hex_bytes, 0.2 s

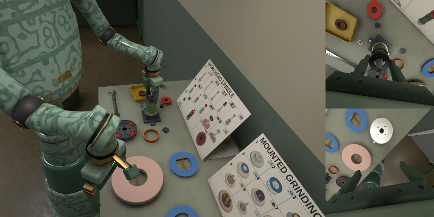R -109 532 296, 0 100 0, -39 0 -92, 110. L -17 662 836, 0 100 1, 59 1 -81, 56. Base. Camera 811, 4 67 75, 100 -6 0

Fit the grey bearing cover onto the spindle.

8008008008008008000007FF8078C080080080095E800800800
